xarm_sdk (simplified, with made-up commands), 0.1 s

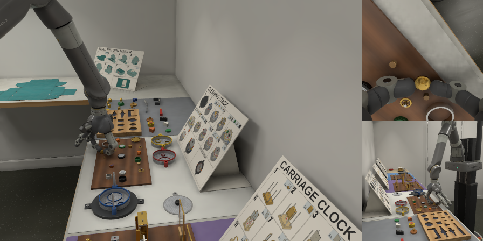R 534 185 11, 0 0 -100, -39 92 0, 19, tips 0 -22 158, 30 125 157, 0 20 160, -30 124 157. Base. Camera 188 -901 613, 52 76 -38, 83 -56 2
arm.set_servo_cartesian([534.1, 185.5, 11.4, -179.8, 0.0, -156.8])
arm.set_gripper_position(107)
arm.move_thumb(0.0, -22.2, 157.9)
arm.move_index(30.3, 124.8, 156.6)
arm.move_middle(0.0, 20.2, 159.9)
arm.move_ring(-30.3, 124.4, 157.3)
base.move(0.0, 0.0, 0.0)

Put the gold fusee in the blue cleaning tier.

arm.set_servo_cartesian([534.1, 185.6, 12.2, -179.8, 0.0, -156.8])
arm.set_gripper_position(68)
arm.move_thumb(0.0, -18.2, 157.9)
arm.move_index(30.3, 124.3, 156.3)
arm.move_middle(0.0, 15.2, 159.9)
arm.move_ring(-30.3, 123.7, 157.6)
base.move(0.1, 0.0, 0.0)
